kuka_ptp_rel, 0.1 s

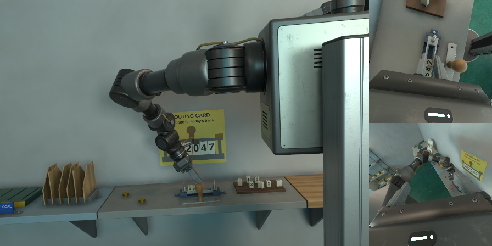R joints 143 37 -107 138 -2 -2 -37, 320 36 589, 7 95 -29, 98 -13 -18, 110. L joints 86 58 -123 86 -34 27 -141, 506 378 59, 5 -54 -84, -100 -9 0, 19. Torso joints 838. Base. Camera -656 280 451, 98 12 -13, 11 -99 -7

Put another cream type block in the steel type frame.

L: PTP_REL {A1 -0.38, A2 -0.14, A3 0.00, A4 -0.28, A5 0.29, A6 -0.01, A7 -0.10}
L: GRIP(13.0)
